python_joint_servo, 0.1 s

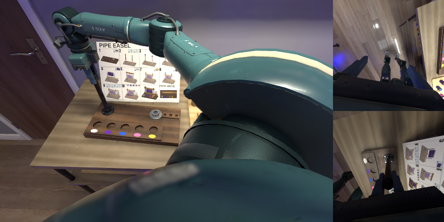R joints 86 38 -82 60 -96 94 169, 591 -312 224, -1 -1 -100, 54 -84 0, 20. L joints 104 49 -85 118 -74 100 -109, 376 180 337, 0 0 -100, 0 -100 0, 110. Torso joints 497. Base. Head -56 48. Camera 74 -65 583, 37 -55 -75, -83 -56 0
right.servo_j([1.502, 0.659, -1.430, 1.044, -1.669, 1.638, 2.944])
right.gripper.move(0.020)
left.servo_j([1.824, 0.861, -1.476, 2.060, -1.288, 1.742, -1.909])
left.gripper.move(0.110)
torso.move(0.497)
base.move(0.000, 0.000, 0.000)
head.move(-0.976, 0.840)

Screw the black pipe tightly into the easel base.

right.servo_j([1.502, 0.656, -1.428, 1.032, -1.663, 1.641, 2.936])
right.gripper.move(0.032)
